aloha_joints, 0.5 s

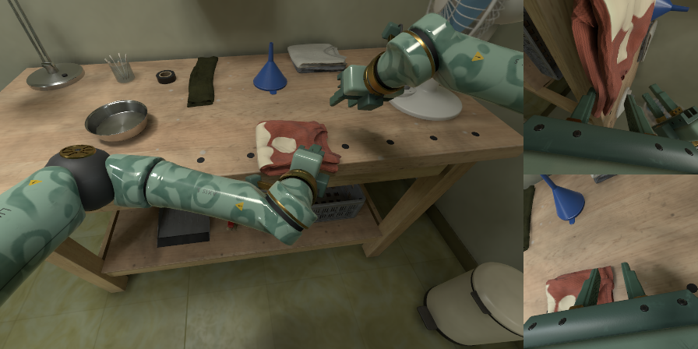R joints 100 45 -85 99 -138 74 35, 654 -189 980, 62 18 -77, 12 -98 -14, 36. L joints 83 7 -99 108 28 -93 28, 528 -111 912, 85 -38 -37, 34 -15 93, 47. Torso joints 249. Base. Head 0 50. Camera 181 0 1279, 64 0 -77, 0 -100 0
[1.448, 0.127, -1.721, 1.879, 0.494, -1.622, 0.481, 0.43, 1.737, 0.787, -1.482, 1.732, -2.407, 1.292, 0.611, 0.32, 0.249, 0.000, 0.000, 0.000, 0.001, 0.873]

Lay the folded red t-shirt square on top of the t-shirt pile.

[1.462, 0.121, -1.707, 1.858, 0.506, -1.603, 0.461, 0.40, 1.738, 0.786, -1.482, 1.730, -2.406, 1.292, 0.610, 0.32, 0.249, 0.000, 0.000, 0.000, 0.001, 0.873]
